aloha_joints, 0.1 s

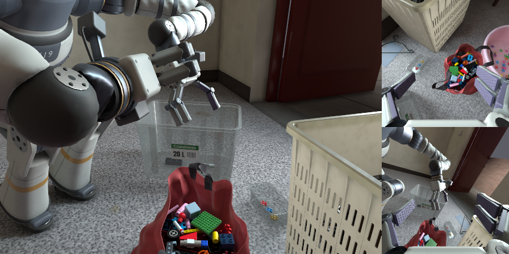R joints 151 40 44 84 24 -73 32, 500 -71 521, -26 96 -8, 89 27 37, 120. L joints 122 53 82 140 33 79 84, 476 145 368, 57 -10 -82, -17 -98 0, 120. Torso joints 33. Camera 771 -429 618, -45 80 -40, 87 50 0
[2.122, 0.919, 1.432, 2.447, 0.572, 1.384, 1.475, 1.00, 2.637, 0.704, 0.761, 1.462, 0.424, -1.267, 0.567, 1.00, 0.033]

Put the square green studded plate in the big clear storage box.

[2.112, 0.875, 1.426, 2.405, 0.564, 1.384, 1.480, 0.67, 2.637, 0.703, 0.761, 1.461, 0.424, -1.267, 0.567, 1.00, 0.033]
